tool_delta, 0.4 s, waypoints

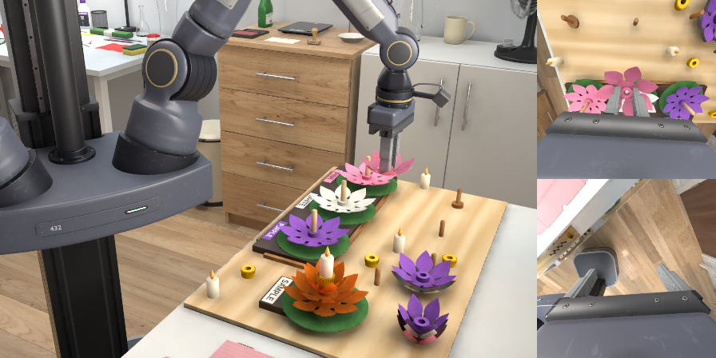R -522 302 524, 0 100 0, -87 0 -49, 110. L 233 457 1064, 0 100 0, -54 0 -84, 20. Base. Camera 585, 0 42 91, 100 0 0

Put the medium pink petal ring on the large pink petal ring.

R500500500500500500500 L423403497501500504497 B500500500
